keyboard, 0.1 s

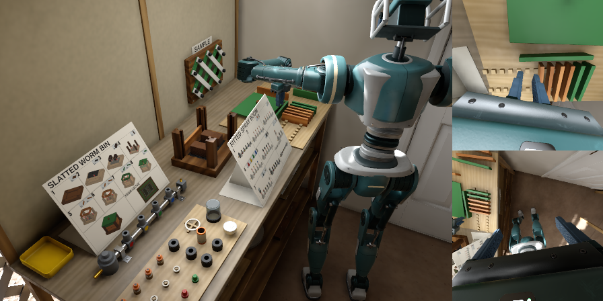R 729 503 1550, 0 100 0, 100 0 -7, 110. L 261 854 1559, 0 100 0, 69 0 73, 20. Base. Camera 1835, -1 59 80, 100 1 0

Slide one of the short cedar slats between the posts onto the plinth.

L> d19 f5 w8 q3
